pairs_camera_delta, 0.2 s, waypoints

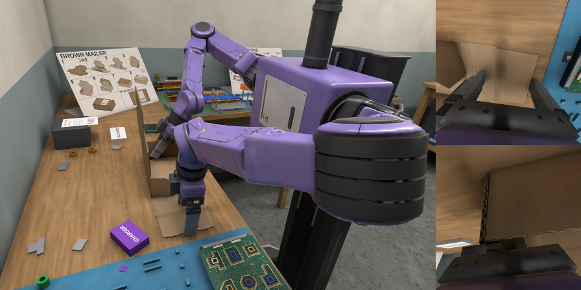R -212 27 870, -59 78 19, 34 46 -82, 14. L -75 168 629, -14 86 49, 25 51 -82, 94. Base. Camera 455, 6 -89 -45

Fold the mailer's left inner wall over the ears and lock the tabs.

R: position x=-2 y=+3 z=+2 rotation rx=-0.2 ry=-0.2 rz=+1.0 grip=-3 | L: position x=+0 y=-2 z=+2 rotation rx=-2.5 ry=-4.7 rz=+8.1 grip=-1 | base forward=+0 left=+0 turn_left=+0.0
